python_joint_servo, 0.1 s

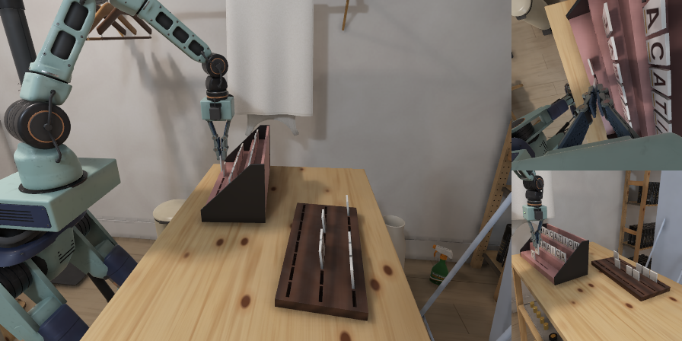R joints -59 27 -21 107 15 48 -62, 371 328 127, -1 4 -100, 100 6 0, 4. Torso joints 334. Base. Camera 647 -647 482, -15 91 -38, 99 15 -3
arm.servo_j([-1.038, 0.472, -0.360, 1.865, 0.261, 0.829, -1.091])
arm.gripper.move(0.004)
torso.move(0.334)
base.move(0.000, 0.000, 0.000)

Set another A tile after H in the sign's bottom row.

arm.servo_j([-1.038, 0.509, -0.359, 1.891, 0.305, 0.768, -1.152])
arm.gripper.move(0.000)
